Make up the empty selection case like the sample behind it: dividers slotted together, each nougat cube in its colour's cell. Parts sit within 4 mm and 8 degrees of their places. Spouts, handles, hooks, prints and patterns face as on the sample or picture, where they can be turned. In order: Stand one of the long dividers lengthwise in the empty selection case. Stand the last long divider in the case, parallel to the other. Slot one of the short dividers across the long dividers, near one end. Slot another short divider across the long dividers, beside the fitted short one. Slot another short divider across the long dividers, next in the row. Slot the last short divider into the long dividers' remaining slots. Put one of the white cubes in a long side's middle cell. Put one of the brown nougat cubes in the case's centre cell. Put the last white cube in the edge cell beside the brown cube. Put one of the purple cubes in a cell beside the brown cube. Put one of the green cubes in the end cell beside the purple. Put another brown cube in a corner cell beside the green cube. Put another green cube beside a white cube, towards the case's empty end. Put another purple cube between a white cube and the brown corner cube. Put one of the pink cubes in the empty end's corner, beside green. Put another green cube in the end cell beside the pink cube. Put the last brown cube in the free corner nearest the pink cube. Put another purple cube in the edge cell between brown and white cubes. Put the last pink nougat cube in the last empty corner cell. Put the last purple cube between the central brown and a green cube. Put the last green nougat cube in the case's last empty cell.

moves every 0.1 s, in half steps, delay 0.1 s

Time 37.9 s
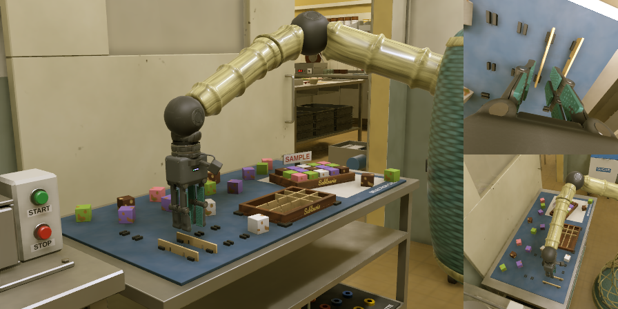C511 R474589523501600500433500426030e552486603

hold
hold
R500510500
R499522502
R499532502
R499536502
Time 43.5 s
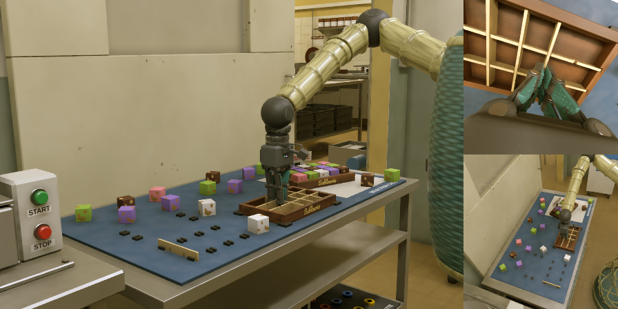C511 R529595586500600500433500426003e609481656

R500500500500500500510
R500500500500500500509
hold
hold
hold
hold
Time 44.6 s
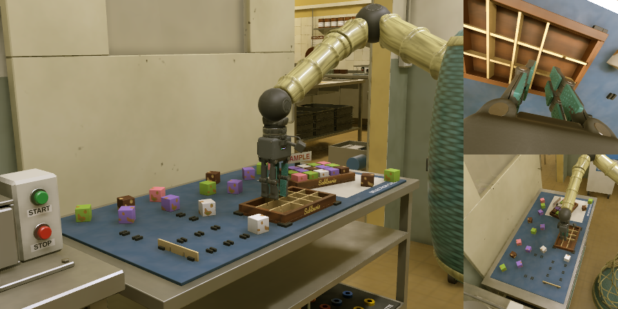C511 R525588582499600500433499426030e608478654

R419486409e402494436
R415494405e397500429
R415496405e401506427
R416500403e406510422
R417502406e411514421
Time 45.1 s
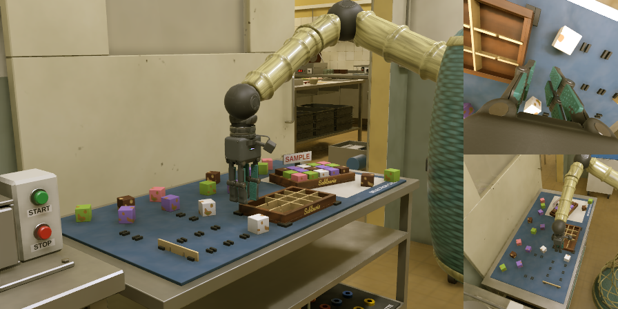C511 R504585557500600500433500426030e583476637

R415500405e416518419
R415500405e421520415
R415500405e425522412
R417500406501502503500e430526410
R420504412e436528411
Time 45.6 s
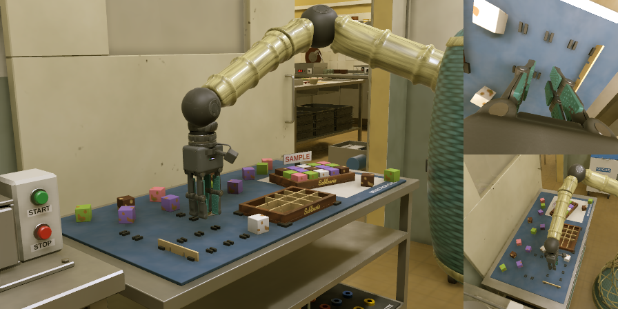C511 R481585530501600500433500426030e560481613

R429508421e446528419
R446510439e459526437
R463512460
R479512480
R490510493
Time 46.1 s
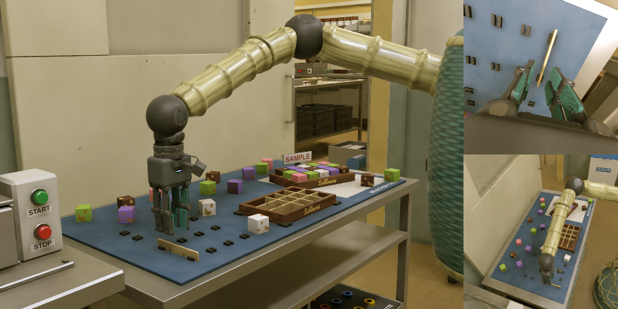C511 R466587513500600500433500426030e547489593

hold
hold
hold
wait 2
R499512502500498500500
R501524503
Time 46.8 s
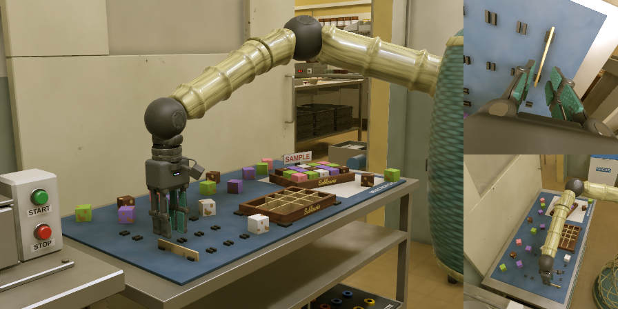C511 R465588512500600500433500426030e546490592

R501534503
R499536502
R500528500
R500516500
R500508500
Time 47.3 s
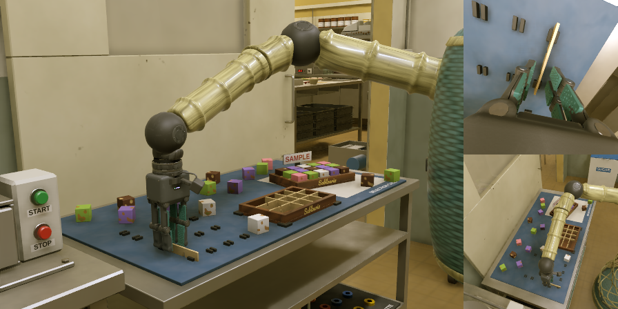C511 R465596513500600500433500426030e545493591

hold
hold
R500498500500498500470
Re500508504
R502500501
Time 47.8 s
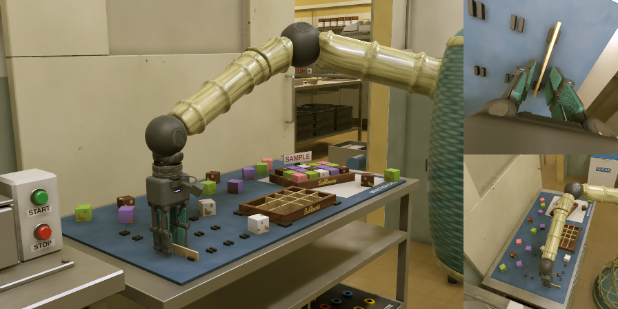C511 R465597513500600500434500425030e544494591

hold
R500500500
hold
hold
hold
R502486501
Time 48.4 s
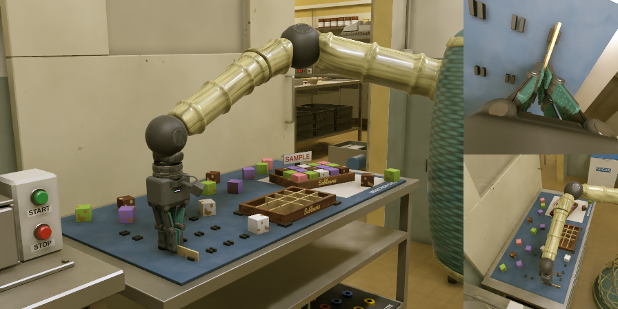C511 R465597513500600500434500425004e544495592

R508468506
R526450528
R547444552e541454558
R566454576e556458582
R581474591499502497500e565464594
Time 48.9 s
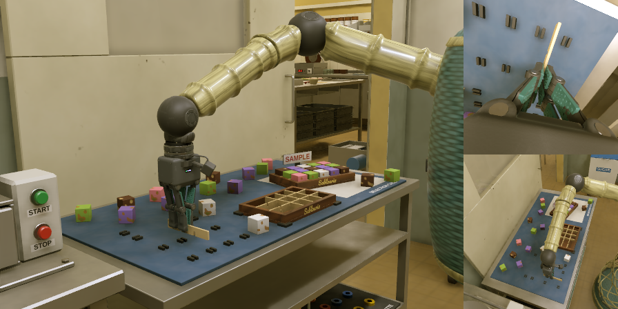C511 R472587521499600500434499425004e550487599

R586490598e572470595
R588498599e575476592
R589500597e579482590
R588500599e584484586
R588500599e588486581
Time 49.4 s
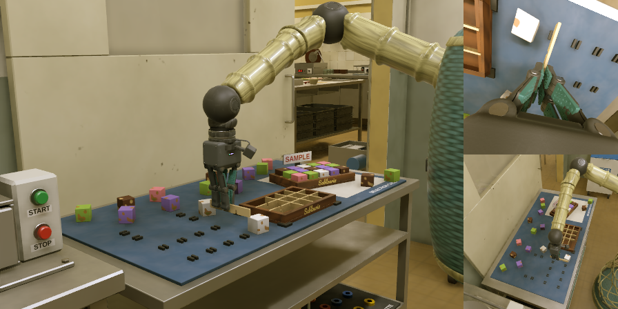C511 R495585548499600500433499425004e570479625

R589502597e594490580
R584504593e592496574
R576508586e586500564
R558512565e568504548
R540514544e545506531
